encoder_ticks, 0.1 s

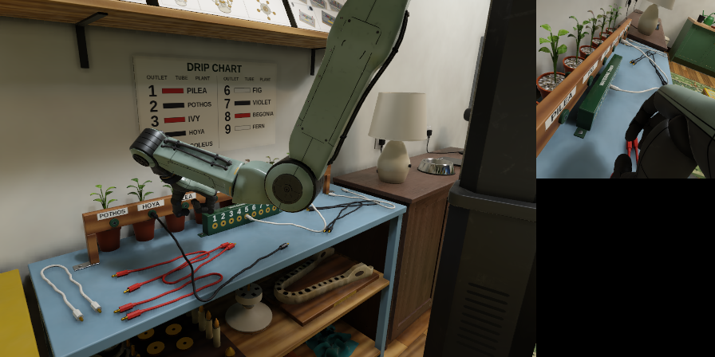R joints -15 14 89 -40 -110 119, 574 -17 898, 25 -9 -96, -36 -93 -1, 10, tips 23 35 129, 23 77 130, 8 52 89, -14 48 80. Torso joints 744. Base. Camera -109 573 1263, 56 -78 -28, -81 -59 1
1876,2212,3058,1588,793,3404,10,23,35,129,23,77,130,8,52,89,-14,48,80,744,0,0,2048

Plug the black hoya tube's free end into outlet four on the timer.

1891,2150,3118,1576,768,3448,10,23,35,129,24,77,130,8,52,89,-14,48,80,744,0,0,2048
